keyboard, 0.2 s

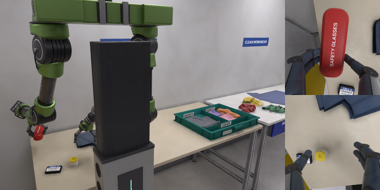R -383 685 1250, -16 98 7, 96 13 26, 109, tips 0 -64 146, 12 62 147, -12 62 147. L -715 653 1299, -9 95 29, 96 0 28, 52, tips 0 34 145, 12 -35 147, -12 -35 146. Base. Camera 815, 0 28 96, 100 0 0

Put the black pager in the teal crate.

R> a29 f3 s25 k2 e1 L> a8 r4 s5 i1 q1 x15
